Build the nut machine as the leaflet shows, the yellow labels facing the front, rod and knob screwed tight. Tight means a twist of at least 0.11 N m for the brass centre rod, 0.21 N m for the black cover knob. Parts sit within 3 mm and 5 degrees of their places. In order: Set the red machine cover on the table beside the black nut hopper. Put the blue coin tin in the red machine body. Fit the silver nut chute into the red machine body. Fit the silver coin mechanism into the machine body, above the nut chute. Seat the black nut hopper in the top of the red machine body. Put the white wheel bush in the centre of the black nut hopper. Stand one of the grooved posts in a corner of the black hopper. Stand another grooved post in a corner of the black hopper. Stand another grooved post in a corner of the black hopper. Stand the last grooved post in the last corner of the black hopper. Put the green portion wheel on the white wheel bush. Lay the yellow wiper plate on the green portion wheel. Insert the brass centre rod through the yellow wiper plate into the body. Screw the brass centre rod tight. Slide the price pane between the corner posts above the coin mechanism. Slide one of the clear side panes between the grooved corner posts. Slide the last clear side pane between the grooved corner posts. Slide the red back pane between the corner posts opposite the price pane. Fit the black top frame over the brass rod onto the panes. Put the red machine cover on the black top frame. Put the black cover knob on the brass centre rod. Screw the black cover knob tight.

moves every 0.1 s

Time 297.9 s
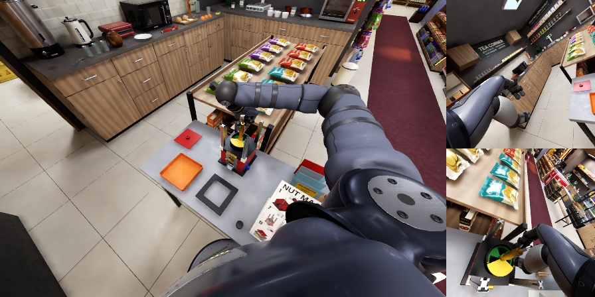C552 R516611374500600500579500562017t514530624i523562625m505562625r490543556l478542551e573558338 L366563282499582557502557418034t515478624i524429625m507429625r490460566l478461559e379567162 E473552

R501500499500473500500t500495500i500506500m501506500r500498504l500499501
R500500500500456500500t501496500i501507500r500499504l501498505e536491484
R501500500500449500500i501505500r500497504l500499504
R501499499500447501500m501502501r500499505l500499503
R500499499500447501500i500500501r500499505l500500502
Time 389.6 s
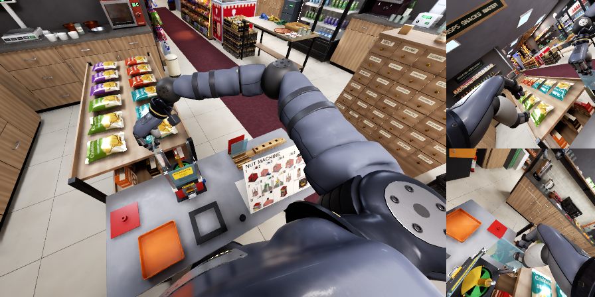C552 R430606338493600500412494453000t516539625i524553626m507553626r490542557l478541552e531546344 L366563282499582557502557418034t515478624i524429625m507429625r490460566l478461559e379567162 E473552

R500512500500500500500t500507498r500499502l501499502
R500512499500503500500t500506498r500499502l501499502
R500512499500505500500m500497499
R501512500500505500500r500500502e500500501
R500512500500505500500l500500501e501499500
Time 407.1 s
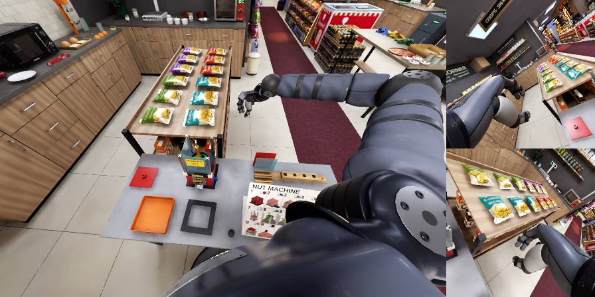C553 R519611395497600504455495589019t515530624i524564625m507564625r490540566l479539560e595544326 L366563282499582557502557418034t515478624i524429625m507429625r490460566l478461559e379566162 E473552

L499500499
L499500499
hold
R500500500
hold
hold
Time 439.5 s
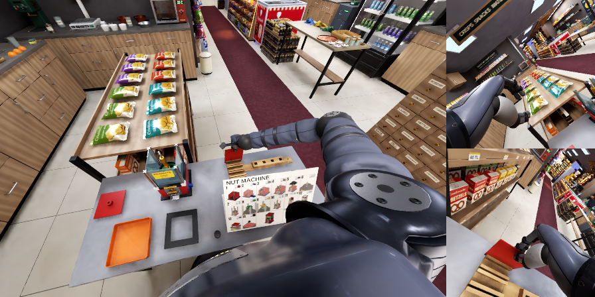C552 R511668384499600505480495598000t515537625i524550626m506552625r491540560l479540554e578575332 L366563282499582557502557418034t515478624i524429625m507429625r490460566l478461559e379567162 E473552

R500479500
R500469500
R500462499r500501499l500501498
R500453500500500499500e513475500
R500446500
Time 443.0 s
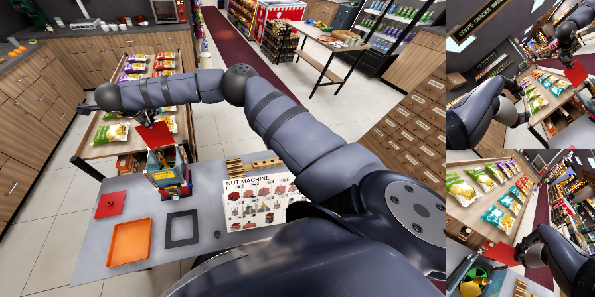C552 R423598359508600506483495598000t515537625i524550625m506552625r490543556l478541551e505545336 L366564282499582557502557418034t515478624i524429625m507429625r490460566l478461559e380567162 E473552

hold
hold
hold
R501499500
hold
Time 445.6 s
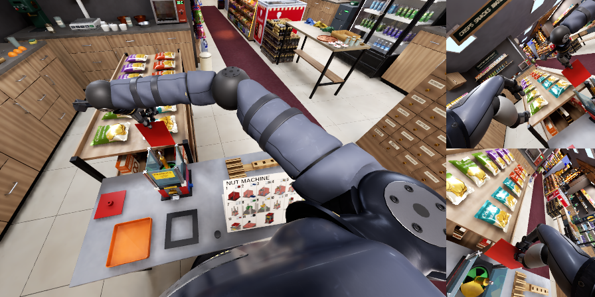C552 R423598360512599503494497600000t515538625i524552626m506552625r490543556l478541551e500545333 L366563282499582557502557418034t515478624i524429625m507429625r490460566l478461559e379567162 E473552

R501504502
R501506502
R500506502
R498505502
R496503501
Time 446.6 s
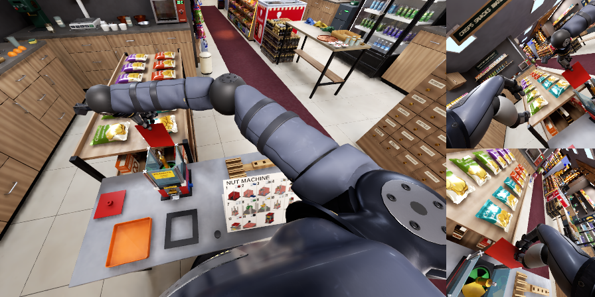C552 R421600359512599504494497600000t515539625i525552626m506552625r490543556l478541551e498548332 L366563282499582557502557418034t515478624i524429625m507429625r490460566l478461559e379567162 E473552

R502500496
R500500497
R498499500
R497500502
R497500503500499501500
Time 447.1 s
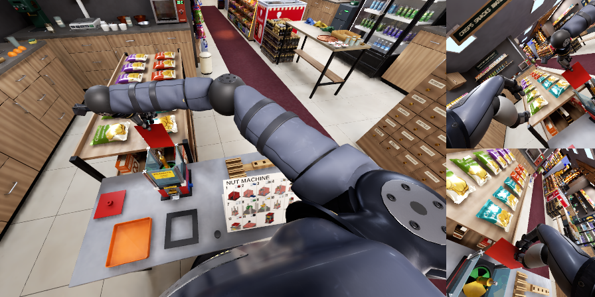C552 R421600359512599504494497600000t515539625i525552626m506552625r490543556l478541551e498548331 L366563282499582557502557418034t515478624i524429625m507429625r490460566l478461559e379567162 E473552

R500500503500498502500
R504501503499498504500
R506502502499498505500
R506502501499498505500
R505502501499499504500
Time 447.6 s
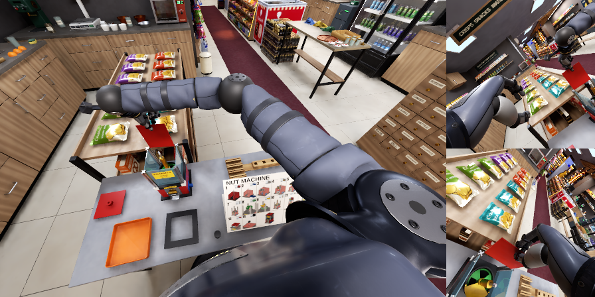C553 R422601360505600503490498600000t515539625i525552626m506552625r490543556l478541551e503550335 L366563282499582557502557418034t515478624i524429625m507429625r490460566l478461559e379567162 E473552

R504502501
R503502501
R503501501
R503501500500501500500
R503501499500502500500
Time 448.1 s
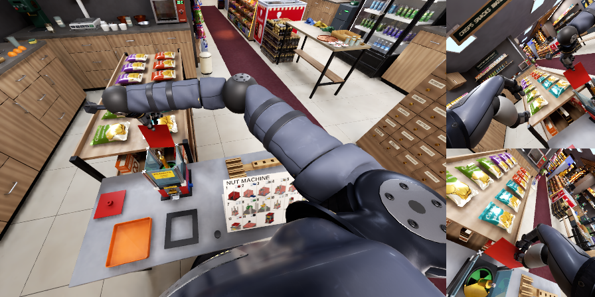C552 R424602361504600503491498600000t515539625i525552626m506552625r490543556l478541551e506550336 L366563282499582557502557418034t515478624i524429625m507429625r490460566l478461559e379567162 E473552

R502500498500503500500
R501500498500503500500
R500500498500504500500t500510497i498495499
R500501498500504500500
hold
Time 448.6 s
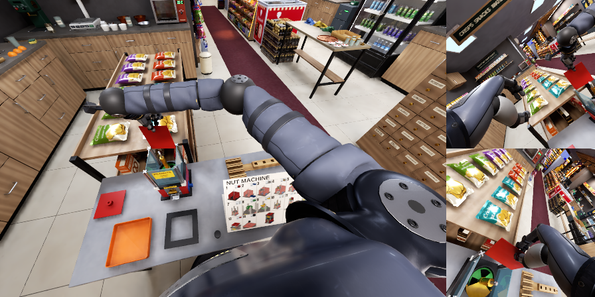C552 R424603360504600502498498600000t515538625i524552626m506552625r490543556l478541551e505551335 L366563282499582557502557418034t515478624i524429625m507429625r490460566l478461559e379567162 E473552

R500500500500499500500
R500500501500498500500
R500500502500497500500
hold
hold
hold
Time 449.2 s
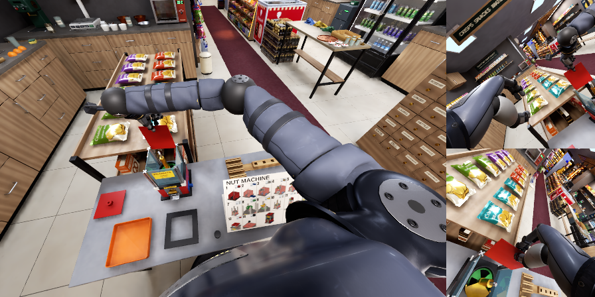C552 R424603360504600502494498600000t514538625i524552626m506552625r490543556l478541551e505551335 L366563282499582557502557418034t515478624i524429625m507429625r490460566l478461559e379567162 E473552

R501491500
R500483500500499500500
R497485498502494497500
R495492497503489495500
R496497498503491496500
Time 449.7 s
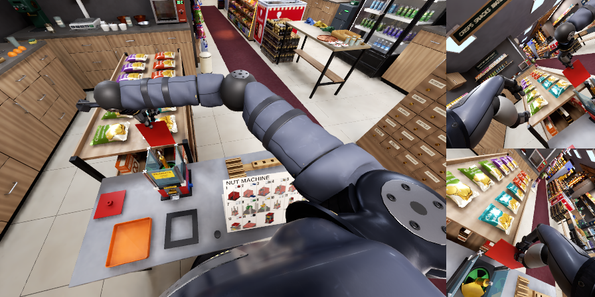C552 R423597360507600505486496599000t514538625i524552626m506552625r490543556l478541551e505548335 L366563282499582557502557418034t515478624i524429625m507429625r490460566l478461559e379567162 E473552

hold
R500500500
hold
hold
R500502501499501500500
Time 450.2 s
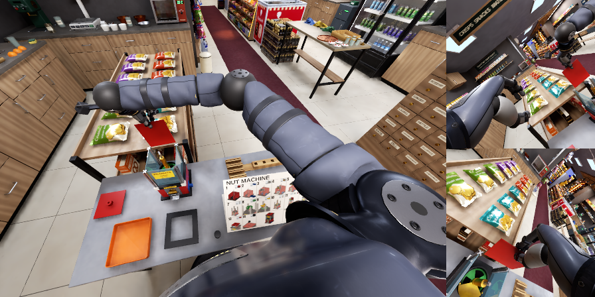C553 R423597360508599507483495598000t514538625i524552626m506552625r490543556l478541551e504548335 L366563282499582557502557418034t515478624i524429625m507429625r490460566l478461559e379567162 E473552

R500505502
R500507502
R499507502
R498504501
R496501500i499495498m500496498
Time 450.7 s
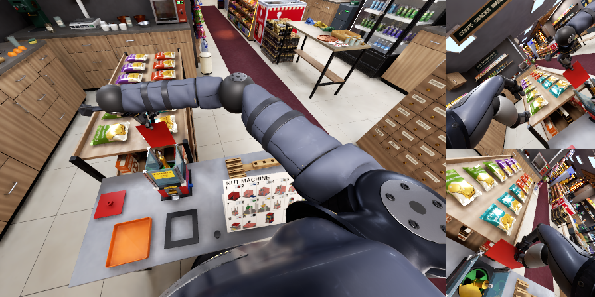C553 R422600361509599506483496599000t514538625i524552626m506552625r490543556l478541551e504549335 L366563282499582557502557418034t515478624i524429625m507429625r490460566l478461559e379567162 E473552

R497500498
R499500497e501496500
R501500497
R501499497
R501499496
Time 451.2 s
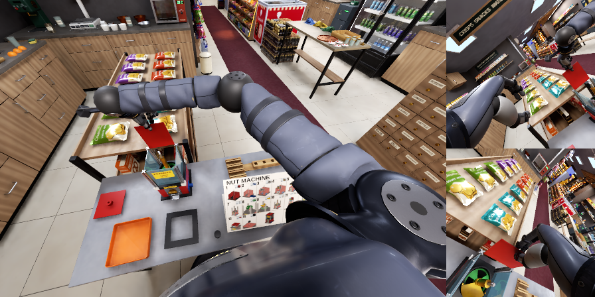C552 R421600359509599506483495598000t514538625i524552626m506552625r490543556l478541551e503548334 L366563282499582557502557418034t515478624i524429625m507429625r490460566l478461559e379566162 E473552

R501500496499500500500
R500500499
R498500501
R497500502500499501500
R498500503500499502500
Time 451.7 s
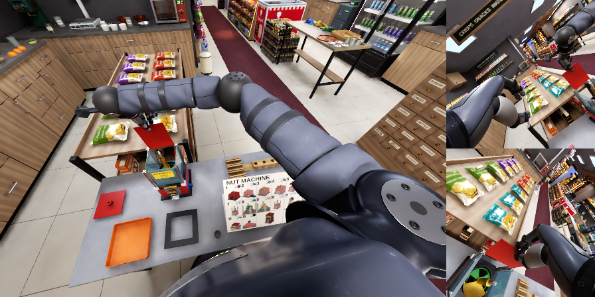C552 R421600359508600505483496598000t514538625i524552626m506552625r490543556l478541551e503549334 L366563282499582557502557418034t515478624i524429625m507429625r490460566l478461559e379566162 E473552

R502500503500499503500
R505501502499498504500
R506502502499498504500
R506502502499498504500
R504502501499499503500
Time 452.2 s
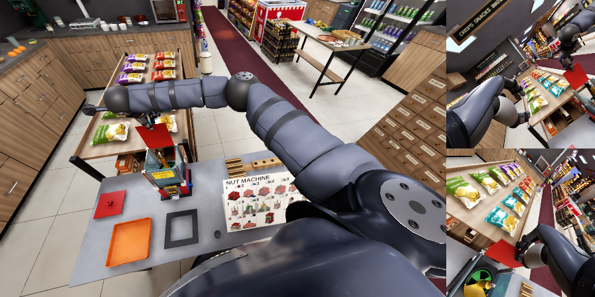C552 R422601360501600504480496598000t514538625i524552626m506552625r490543556l478541551e508550337 L366562282499582557502557418034t515478624i524429625m507429625r490460566l478461559e379566162 E473552

R504502501500500502500
R503502500500500501500
R503502500
R503501500500501500500
R502500499500503500500
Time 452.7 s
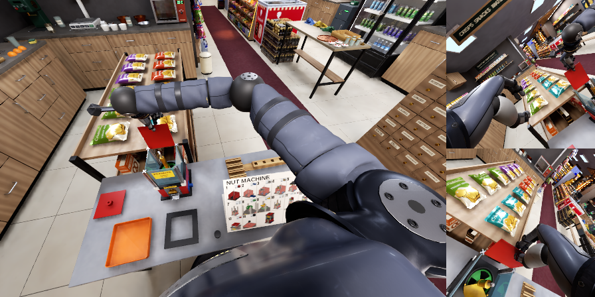C552 R424602360499600504481496598000t514538625i524552626m506552625r490543556l478541551e511551338 L366563282499582557502557418034t515478624i524429625m507429625r490460566l478461559e379566162 E473552

R501500498500504500500
R500500498500504500500
R500500498500504500500
R501501498500503500500
R501501500500501500500
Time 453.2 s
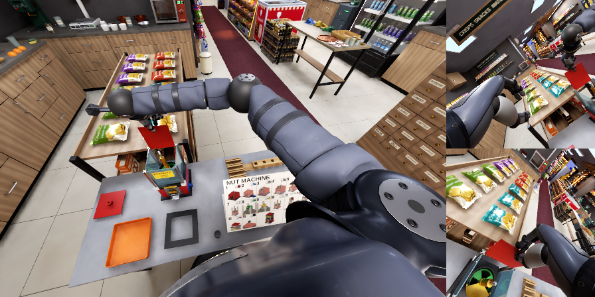C552 R424603359499600504487496599000t514538625i524552626m506552625r490543556l478541551e509551337 L366563282499582557502557418034t515478624i524429625m507429625r490460566l478461559e379566162 E473552

R500500501500498500500
R499500501500497500500
R500500501500497500500
hold
hold
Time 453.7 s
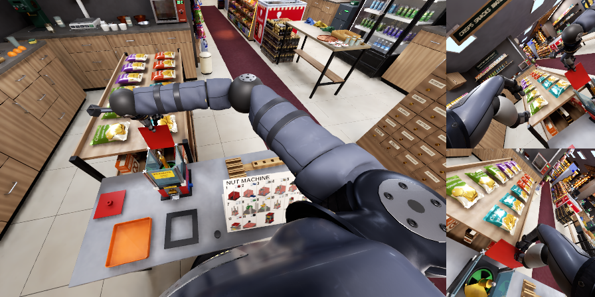C552 R424603360500600504484496599000t514538625i524552626m506552625r490543556l478541551e510551338 L366563282499582557502557418034t515478624i524429625m507429625r490460566l478461559e379566162 E473552

hold
R500503500500499499500t501509497m500497498l500500501
R499507500500498498500t501508498i499496499m500497499r500500501
R499511500500497499500t501507498m500498499r500499502l501499502
R500512500500496500500t501506498r500499503l501499502
R501512500500499500500l501499502
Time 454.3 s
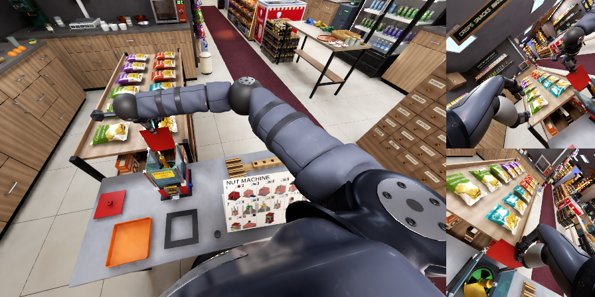C552 R424607360501600504479496598000t515538625i524552626m506553625r490542558l479541553e510554338 L366563282499582557502557418034t515478624i524429625m507429625r490460566l478461559e379566162 E473552

R501512500500503500500i499497499r500500502e495503498
R500512499500505500500l500500502
R500512499500505500500t501506498r500499501
R500512500500505500500r500499501
R500512500500505500500
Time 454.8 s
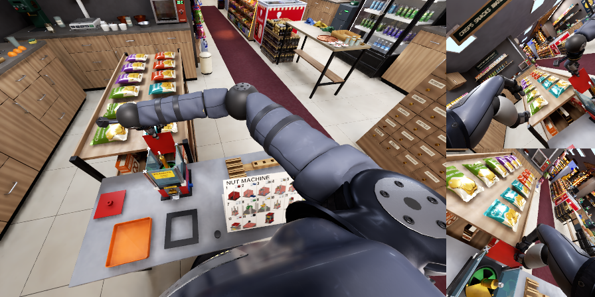C552 R424614360501600504487497599000t515537625i524551626m506553625r490541561l478540555e508557336 L366563282499582557502557418034t515478624i524429625m507429625r490460566l478461559e379567162 E473552

R501512500500505500500i500499499r500500501
R501512500500504500500
R500512500500500500500
R500512500500497500500t501506499l501499501
R500512500500495500500
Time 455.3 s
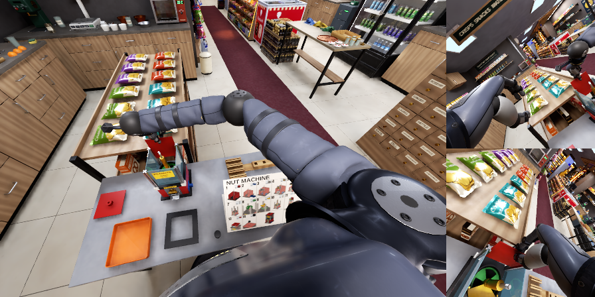C552 R424621360502600503490497599000t514536625i524550625m506552625r490541562l479540556e506561335 L366563282499582557502557418034t515478624i524429625m507429625r490460566l478461559e379567162 E473552

R501513500500495500500
R501514500
R500513500
R499512500
R500510499e499502499
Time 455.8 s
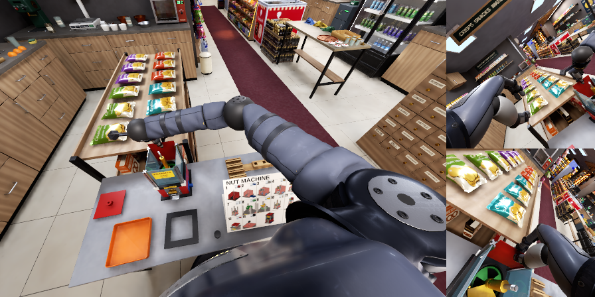C552 R424628360502600503486497599000t514536625i524550625m506552625r490541562l479539556e507565334 L366563282499582557502557418034t515478624i524429625m507429625r490460566l478461559e379567162 E473552

R500508500
R500506500
R501507500
R501506500
R500506500
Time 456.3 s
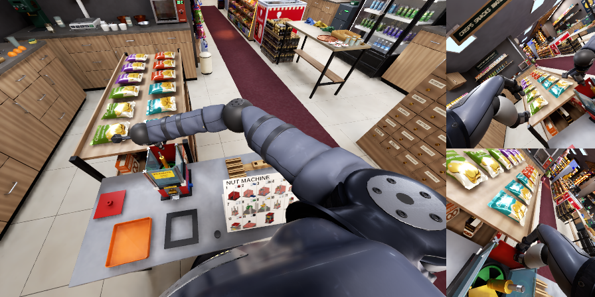C552 R424632360502600503486497599000t514536625i524550625m506552625r490541562l479539556e506566334 L366563282499582557502557418034t515478624i524429625m507429625r490460566l478461559e379566162 E473552

R500506500
R500506500
R500506500
R501504500
hold
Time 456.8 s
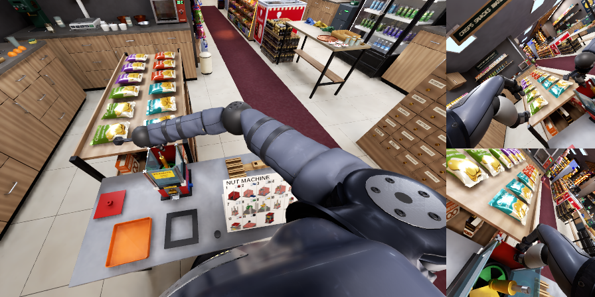C552 R424635360501600504486497599000t514536625i524550625m506552625r490541562l479539556e506568333 L366563282499582557502557418034t515478624i524429625m507429625r490460566l478461559e379567162 E473552

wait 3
R500500500t500503499m500499500
Rt501500500m500500501
R501500500t500499500i500502501m500502500
Rt500498500i500504501m500503500
Rt500497500i501506501m500505500
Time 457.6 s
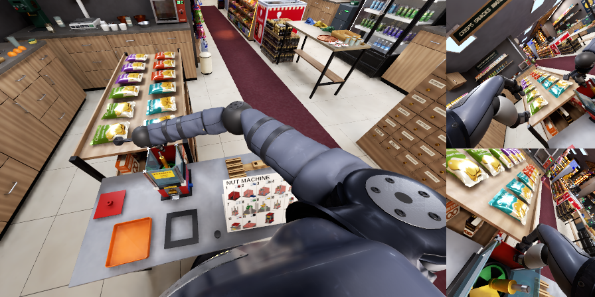C552 R424635360502600503486497599003t514534626i523550626m506553625r490541562l479539556e506568333 L366563282499582557502557418034t515478624i524429625m507429625r490460566l478461559e379567162 E473552

R500499500t500493499i501512500m500508500r500500501l500500501
Rt500496499i501514500m500507500r500500502l500500502
Rt500499499i500508499m500505500
Ri500504499r500500502l500500502
hold
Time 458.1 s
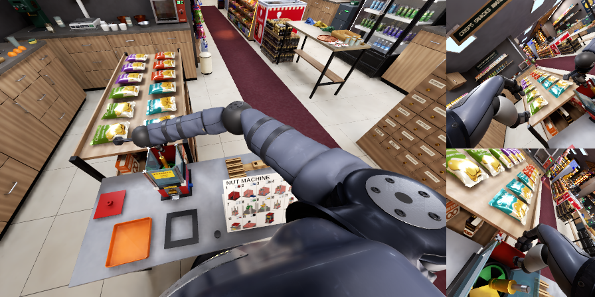C552 R424635360502600504486497599017t514530624i524562626m506562625r490541564l479539559e506568333 L366563282499582557502557418034t515478624i524429625m507429625r490460566l478461559e379566162 E473552

R500498500t501497500i500504500m500504500r500500502
R500490500t501489500i500512500m500512500r500499501
R501479500t500488500i500512500m500513500
R501469500e505481506
R500461500
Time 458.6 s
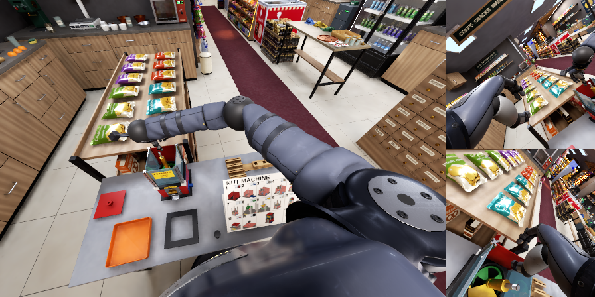C552 R424626360501600504486497599041t515519624i524575625m506575625r490540566l479539559e507563335 L366563282499582557502557418034t515478624i524429625m507429625r490460566l478461559e379566162 E473552

R500453499t500499500
R501449495
R507457479e506477505
R513470460e509481505
R516485449499500500500e506492503
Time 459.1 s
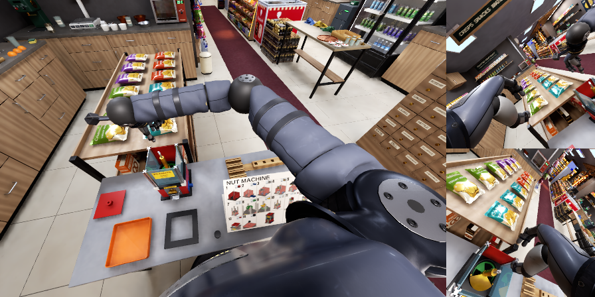C553 R427603351501600504485496599042t515518624i524576625m506576625r490540566l479539559e510551338 L366562282499582557502557418034t515478624i524429625m507429625r490460566l478461559e379566162 E473552

R517495445499500500500e502499501
R517500443
R516502443e491497496
R516504444499499500500e487481494 Le501495498
R516510445e482475491
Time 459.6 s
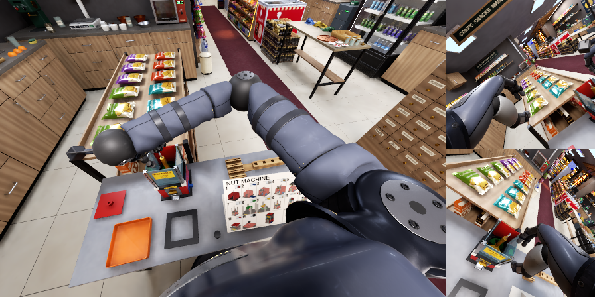C553 R436603320500600503485497599042t515518624i524576625m506576625r490540566l479539559e508548337 L366563282499582557502557418034t515478624i524429625m507429625r490460566l478461559e379566162 E473552

R515526454498500499500e481491490 Le500504500
R511542466e482513491
R507553479
R504557488e493540494
R502559494499500500500e501552494
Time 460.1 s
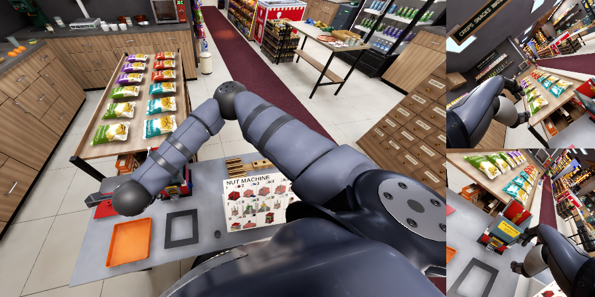C552 R441625304501600502485498599042t515518624i524576625m506576625r490540566l479539559e500556332 L366563282499582557502557418034t515478624i524429625m507429625r490460566l478461559e379567162 E473552

R501558496e504552492
R502558498499500501500e508548491
R501559499e508545488
R500559500e508544485
R500559500e512547482
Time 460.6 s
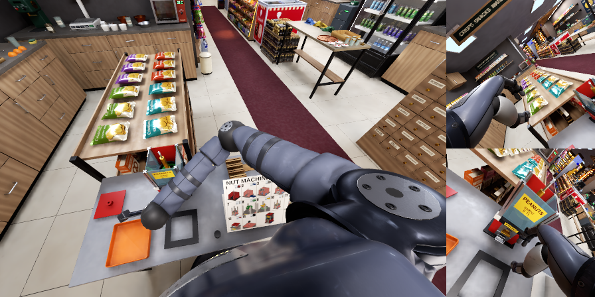C552 R441658303501600500485500599042t515518624i524576625m506576625r490540566l479539559e503582326 L366563282499582557502557418034t515478624i524429625m507429625r490460566l478461559e379567162 E473552

R500558500e513546479
R501557500e513543475
R501551500500499501500e514539474
R500544500e512533475
R500534501e509525479
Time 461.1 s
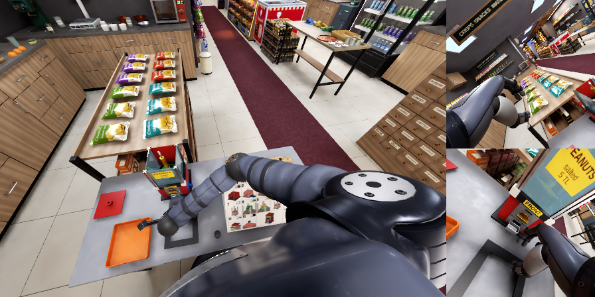C552 R441687303501600500484500599042t515518624i524576625m506576625r490540566l479539559e510604313 L366563282499582557502557418034t515478624i524429625m507429625r490460566l478461559e379567162 E473552

R500523501e507518483
R500511501e505510490
hold
hold
R500500500
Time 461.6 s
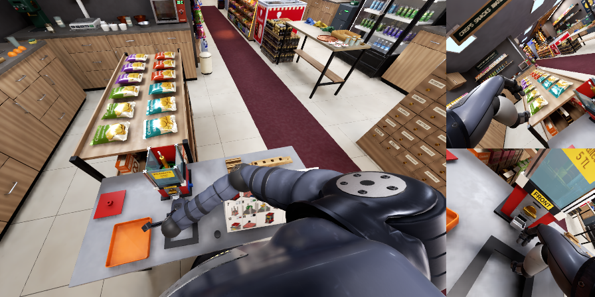C552 R441693303500600500484500599042t515518624i524576625m506576625r490540566l479539559e512609308 L366563282499582557502557418034t515478624i524429625m507429625r490460566l478461559e379567162 E473552

R500501500
R500507499499501500500e502506494
R500512498e504511488
R501512499e504510488
R501509500e503507490
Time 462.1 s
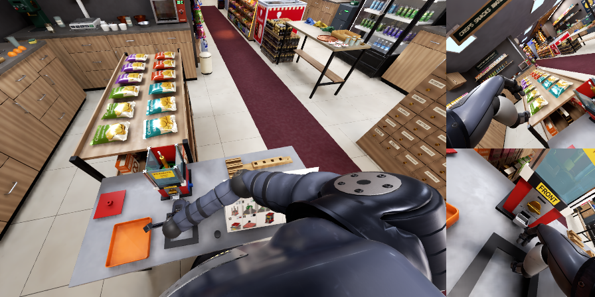C552 R442698302500600499485501599042t515518624i524576625m506576625r490540566l479539559e513613304 L366563282499582557502557418034t515478624i524429625m507429625r490460566l478461559e379567162 E473552

R500507500e503506492
R500505500e502505494
Re502503497
hold
hold
Rt500505500i500496500m500496500
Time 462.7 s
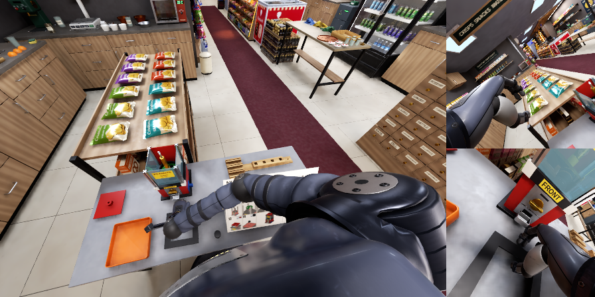C552 R442699302500600499485501599042t515518624i524576625m506576625r490540566l479539559e514615302 L366563282499582557502557418034t515478624i524429625m507429625r490460566l478461559e379567162 E473552

Rt500512500i500488500m500489500
Rt500512500i500488500m500489500
Rt500510500i500489500m500489500
Rt501503499i499499499m500499499
Rt501507498i499498499m500499499r500501498l500500498
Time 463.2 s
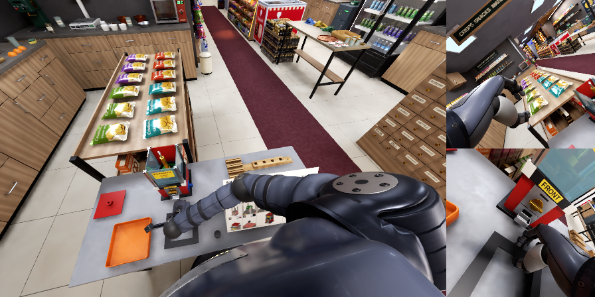C552 R442699302500600499485501599022t515528625i524564626m506565626r490540566l479539559e514615302 L366563282499582557502557418034t515478624i524429625m507429625r490460566l478461559e379567162 E473552

Rt501511496i499497498m500498498r500500497
Rt501510497l501500497
Rt501510497i499493498m500495498r500500497
R500500500r500500497l501501498
Rl500500498
R500498500i499494499r500500497l500500498
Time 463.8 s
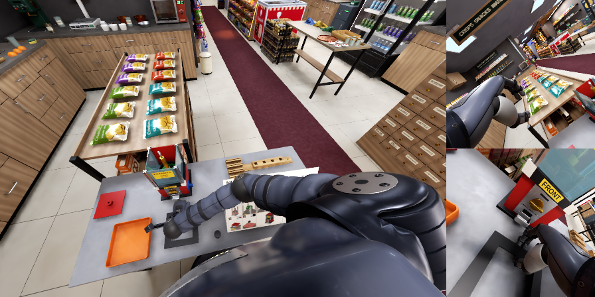C552 R442699302500600499485501599021t515529624i524565625m506565624r491540561l479540555e514615302 L366563282499582557502557418034t515478624i524429625m507429625r490460566l478461559e379567162 E473552

R500489500
R500479500r500501497l500501498
R500468500
R500458500e505490519
R500450500m500496499r499501499l500501498e504486521
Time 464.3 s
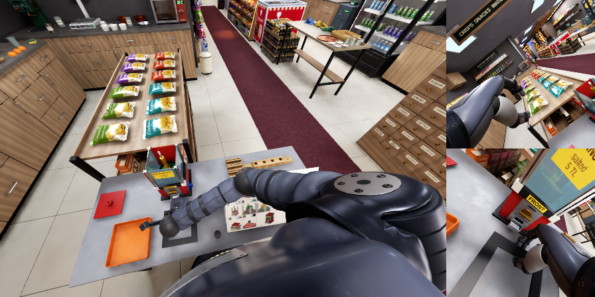C552 R442686302500600500485500599021t515529624i523565625m506565624r491541557l479541553e516612308 L366563282499582557502557418034t515478624i524429625m507429625r490460566l478461559e379567162 E473552

R500445500499500499500e502485520
R500442500e500485519
R500441500499500500500r500501499e498484517
R500441500498500500500e496483515
R499441501e493482514
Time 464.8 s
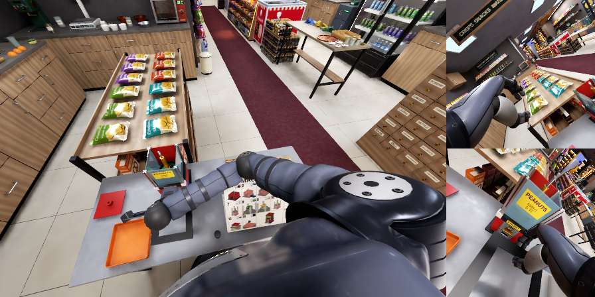C552 R442654302499600498485502599021t515529624i523565625m506565624r490542556l478541551e517604318 L366563282499582557502557418034t515478624i524429625m507429625r490460566l478461559e379567162 E473552

R499441502499500499500e490482513
R499441504499500499500e487474516
R497442508e484454526
R495444514499499499500e485439531
R492450525498499499500e491433529
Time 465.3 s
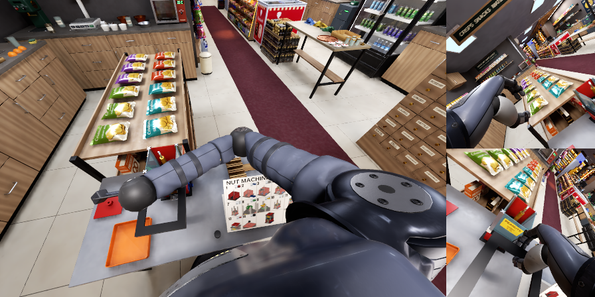C552 R441623306500600497484503599021t515529624i523565625m506565624r490542556l478541551e510583329 L366563282499582557502557418034t515478624i524429625m507429625r490460566l478461559e379567162 E473552

R489457535e500432526
R487470546e506437520
R485483553498500500500e509454513
R484488556e509477507
R484489556499500500500e505490503
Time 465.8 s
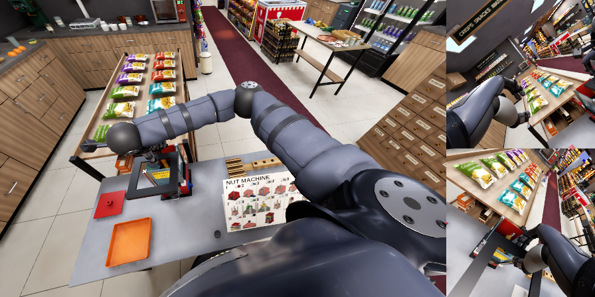C552 R433608331501600494484506599021t515529624i523564625m506565624r490542556l478541551e512556338 L366562282499582557502557418034t515478624i524429625m507429625r490460566l478461559e379567162 E473552

R484491557e501493501
R484494555e498499499
R486505548500500501500
R489520538
R494531521500500500500t500511497r500501500
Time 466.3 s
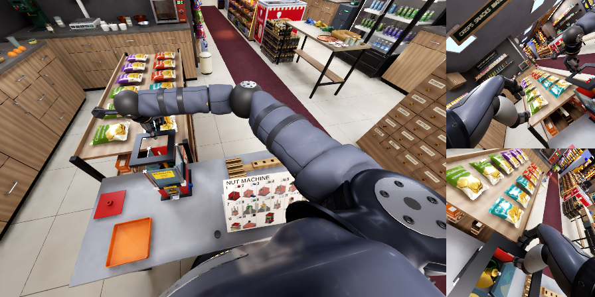C552 R425609358501600493484507598021t515529624i523564625m506565624r490542556l478541551e510557337 L366563282499582557502557418034t515478624i524429625m507429625r490460566l478461559e379567162 E473552

R498536506
R500532499
R501523499
R501512499
hold
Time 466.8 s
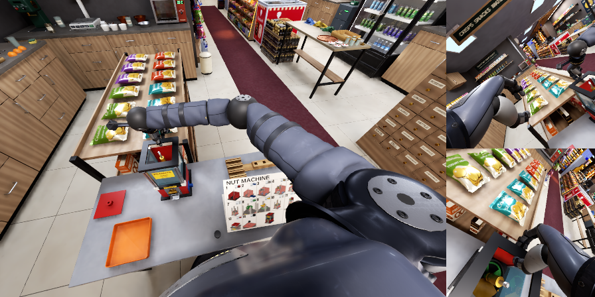C552 R425623360501600493484507598021t514529624i523564625m507565624r490543556l478541551e509565336 L366563282499582557502557418034t515478624i524429625m507429625r490460566l478461559e379567162 E473552

hold
hold
R499499500500501501500
R498499500499501503500
R498499500499501502500
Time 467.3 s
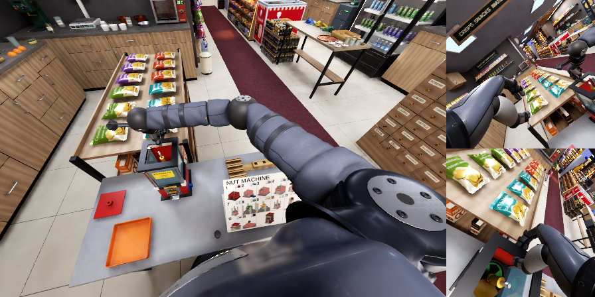C552 R424623360499600493485507599021t514529624i523564625m507565624r490543556l478542551e509565336 L366563282499582557502557418034t515478624i524429625m507429625r490460566l478461559e379567162 E473552

R500501500
R501508500
R501515500e499504499
R500515500
R500511500
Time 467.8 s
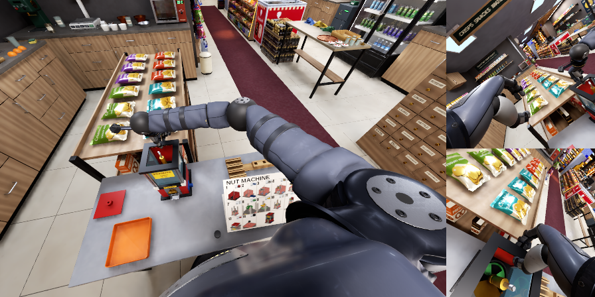C552 R424628360499600493485507599021t514529624i523564625m507565625r490543556l478542551e509566335 L366562282499582557502557418034t515478624i524429625m507429625r490460566l478461559e379567162 E473552

R501507499
hold
R500499500
hold
hold
R500501500
